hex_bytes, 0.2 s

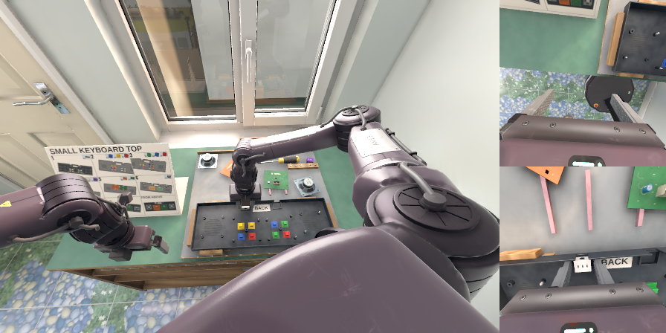R -16 685 352, -1 100 0, 100 1 6, 42. L -295 558 147, 0 100 0, 100 0 5, 110. Base. Head -33 51. Camera 732, 0 78 63, 100 0 0

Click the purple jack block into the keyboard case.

7FF80B7708008008009F0800800800800800800000800800800800800
